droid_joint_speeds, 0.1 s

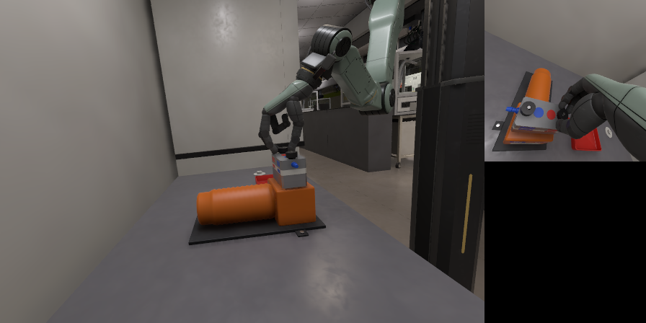R joints -58 13 106 -32 -98 51, 441 391 181, 0 0 -100, 100 -6 0, 23, tips 20 35 148, 32 77 150, 8 77 149, -14 52 67. Torso joints 771. Camera 391 964 260, 27 -94 -19, -96 -26 -10

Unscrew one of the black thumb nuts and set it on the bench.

[-0.09, 0.28, -0.41, -0.26, -0.54, 0.95, 0.79, -0.004, -0.017, 0.001, -0.010, -0.013, 0.000, 0.000, -0.009, 0.005, 0.000, -0.015, 0.065, -0.001]
